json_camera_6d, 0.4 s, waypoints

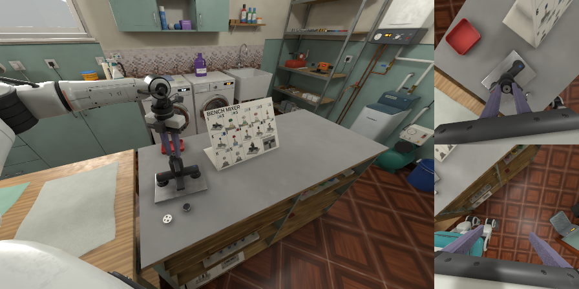R 391 106 71, 0 79 61, 92 23 -30, 128. L -175 34 583, 0 79 61, 95 19 -25, 31. Base. Head 22 38. Camera 558, 0 -79 -61
{"right": {"position": [0.391, 0.106, 0.071], "rotation": [0.381, -0.569, 0.729, 0.925, 0.234, -0.300], "gripper": 0.128}, "left": {"position": [-0.175, 0.034, 0.583], "rotation": [0.316, -0.581, 0.750, 0.949, 0.194, -0.249], "gripper": 0.031}, "base": [0.000, 0.000, 0.000], "head": [0.389, 0.662]}

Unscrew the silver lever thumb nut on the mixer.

{"right": {"position": [0.391, 0.106, 0.071], "rotation": [0.381, -0.569, 0.729, 0.925, 0.234, -0.300], "gripper": 0.128}, "left": {"position": [-0.175, 0.034, 0.583], "rotation": [0.315, -0.580, 0.751, 0.949, 0.194, -0.249], "gripper": 0.000}, "base": [0.000, 0.000, 0.000], "head": [0.387, 0.662]}
